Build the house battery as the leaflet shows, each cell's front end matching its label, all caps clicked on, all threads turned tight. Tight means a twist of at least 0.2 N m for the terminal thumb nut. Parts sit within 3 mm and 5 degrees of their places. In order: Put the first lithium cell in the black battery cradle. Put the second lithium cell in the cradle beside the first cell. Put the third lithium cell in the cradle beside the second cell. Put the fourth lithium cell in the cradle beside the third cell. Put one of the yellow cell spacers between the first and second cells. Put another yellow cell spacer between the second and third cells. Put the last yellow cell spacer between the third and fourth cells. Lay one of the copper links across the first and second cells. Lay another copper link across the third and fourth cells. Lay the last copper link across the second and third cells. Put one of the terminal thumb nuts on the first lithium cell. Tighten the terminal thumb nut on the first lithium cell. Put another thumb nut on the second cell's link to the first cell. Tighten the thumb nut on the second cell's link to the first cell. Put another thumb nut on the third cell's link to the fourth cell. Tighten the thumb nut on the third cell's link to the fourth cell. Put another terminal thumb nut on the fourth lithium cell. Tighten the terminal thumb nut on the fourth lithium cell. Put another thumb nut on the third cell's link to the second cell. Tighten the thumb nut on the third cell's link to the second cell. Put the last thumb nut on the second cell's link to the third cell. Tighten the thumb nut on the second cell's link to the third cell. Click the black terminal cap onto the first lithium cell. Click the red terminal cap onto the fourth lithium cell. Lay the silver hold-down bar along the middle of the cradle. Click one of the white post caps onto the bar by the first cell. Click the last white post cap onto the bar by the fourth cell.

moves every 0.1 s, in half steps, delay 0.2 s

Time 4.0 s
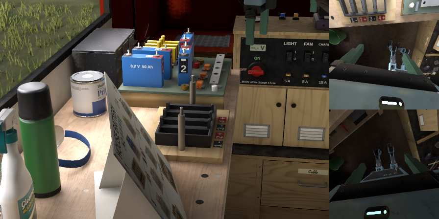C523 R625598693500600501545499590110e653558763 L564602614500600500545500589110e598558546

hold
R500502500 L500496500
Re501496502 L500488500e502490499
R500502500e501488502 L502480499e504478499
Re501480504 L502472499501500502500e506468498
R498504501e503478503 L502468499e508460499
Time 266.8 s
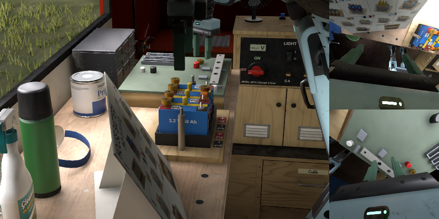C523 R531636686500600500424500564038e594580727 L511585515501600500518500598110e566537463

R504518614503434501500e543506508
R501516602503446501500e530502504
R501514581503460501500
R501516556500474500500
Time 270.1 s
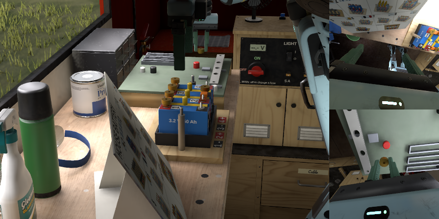C523 R533640717500600501400500501025e609584730 L511585516500600500518500598110e566537463

R492484374499428498500e443484488
R493486367499418498500e434484484
R493484367500412500500e427482479
R494486364500408500500e415480469
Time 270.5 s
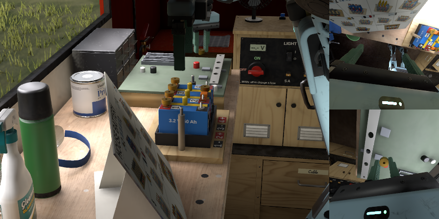C523 R531635695501600501409501458025e600581729 L511585515501600500518500598110e566537463

R494484364497404499500e409478459
R494482364499402498500e404478450
R493482367500402500500e403478439
R494486364500402500500e401482429
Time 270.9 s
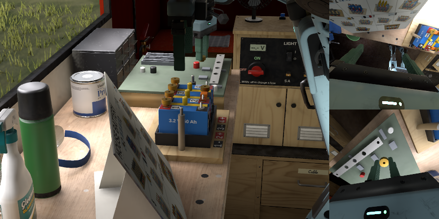C523 R530632666500600501456501410025e582576722 L511585516501600500518500598110e566537463

R492482365497404499500e404486416
R494482364499406498500e408490407
R493484367500412500500e416488398
R493484367498416501500e427488392
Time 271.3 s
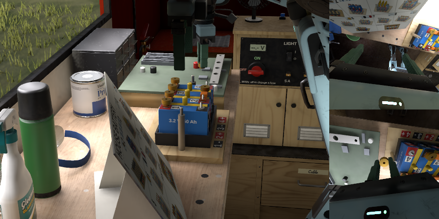C523 R528628637500600501527501404025e561572706 L511585516501600500518500598110e566537463

R494486378497428499500e441492398
R495488391497440499500
R494488414498454501500
R497492436500468500500
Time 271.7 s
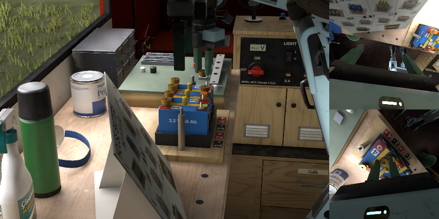C523 R527625609501600501578500437025e545570684 L511585515501600500518500598110e566537463

R497500458500480500500
R498508471498488501500
R498512488498494501500
R498512496
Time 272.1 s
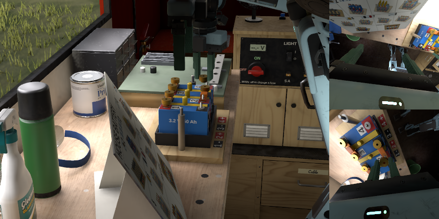C523 R526624594501600501592500460025e539570669 L511585515501600500518500598110e566537463

R500508500
hold
hold
R500500500
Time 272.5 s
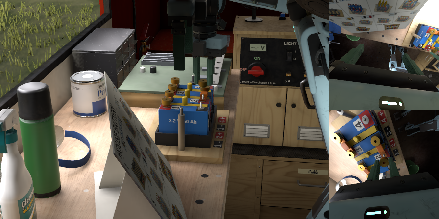C523 R526626592500600501593500462025e538572668 L511585516501600500518500598110e566537463

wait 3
R500512500
R498524501e499506498
R498530501
R498526501
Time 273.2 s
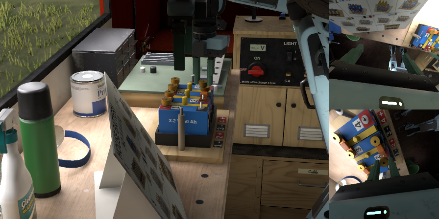C523 R526627592500600501593500462025e538572668 L511585515500600500518500598110e566537463

R500526500
R500520500
R500512500
hold
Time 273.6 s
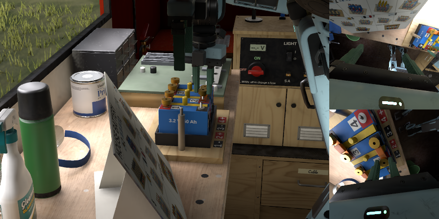C523 R526633592500600501593500462025e538575668 L511585515501600500518500598110e566537463

hold
hold
R498502501501520502500
R498502501501542502500
R498502501500564500500e501492497
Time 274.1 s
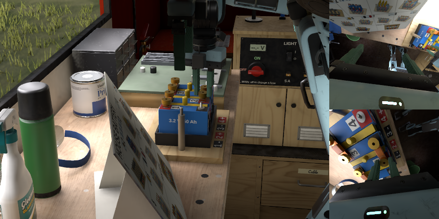C523 R526634592500600500593500462025e538576668 L511585515501600500518500598110e566537463

R498502501500580500500
R498502501500598500500
R498502501500610500500e502486499
R500502500500616500500
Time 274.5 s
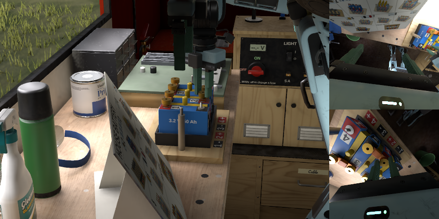C523 R526634592500600501568500427025e538574668 L511585515500600500518500598110e566537463

R500502500500616500500
R500502500500618500500e503482496
R500502500500618500500
R500502500500616500500
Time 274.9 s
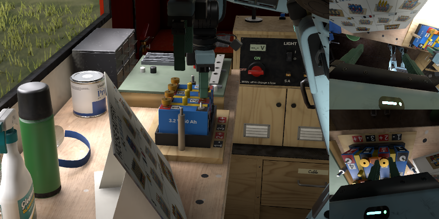C523 R526634592500600501493500400025e538572668 L511585515501600500518500598110e566537463

R500502500500614500500e503484496
R500502500500616500500
R500502500500620500500
R500502500500622500500e503482494
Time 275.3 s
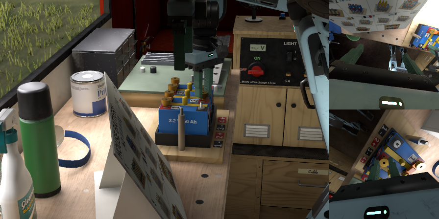C523 R526634592499600501420500440025e539568667 L511585516501600500518500598110e566537463

R500502500500622500500
R500502500498620501500e505478497
R500502500498622501500
R500502500500622500500e505478493
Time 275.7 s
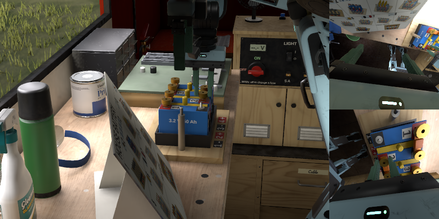C523 R526634592499600501403499525025e540564666 L511585516500600500518500598110e566536463

R500502500500622500500
R502502499500620500500e506476490
R502502499500622500500
R502502499500612500500e508474489
